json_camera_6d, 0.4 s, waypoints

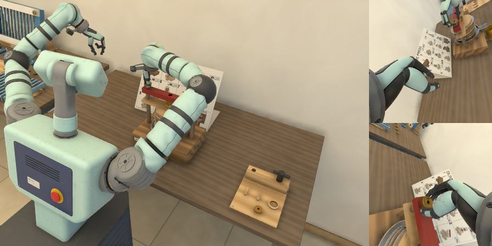R -156 -168 1255, -5 78 62, -21 -62 76, 27, tips 14 20 104, 20 60 106, 5 59 105. L -391 -319 1339, -5 79 62, -97 10 -20, 6, tips 13 -26 104, 13 -53 105, 6 -36 62. Base. Camera 1720, 5 -78 -62
{"right": {"position": [-0.156, -0.168, 1.255], "rotation": [-0.976, 0.091, -0.199, -0.212, -0.615, 0.759], "gripper": 0.027, "thumb": [0.014, 0.020, 0.104], "index": [0.020, 0.060, 0.106], "middle": [0.005, 0.059, 0.105]}, "left": {"position": [-0.391, -0.319, 1.339], "rotation": [0.220, 0.611, -0.760, -0.974, 0.096, -0.204], "gripper": 0.006, "thumb": [0.013, -0.026, 0.104], "index": [0.013, -0.053, 0.105], "middle": [0.006, -0.036, 0.062]}, "base": [0.000, 0.000, 0.000]}

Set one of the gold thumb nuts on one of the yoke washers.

{"right": {"position": [-0.156, -0.167, 1.255], "rotation": [-0.976, 0.090, -0.199, -0.212, -0.614, 0.760], "gripper": 0.039, "thumb": [0.013, 0.014, 0.104], "index": [0.020, 0.065, 0.106], "middle": [0.005, 0.066, 0.105]}, "left": {"position": [-0.391, -0.319, 1.339], "rotation": [0.220, 0.612, -0.760, -0.974, 0.095, -0.205], "gripper": 0.007, "thumb": [0.013, -0.026, 0.104], "index": [0.013, -0.053, 0.105], "middle": [0.006, -0.036, 0.062]}, "base": [0.000, 0.000, 0.000]}
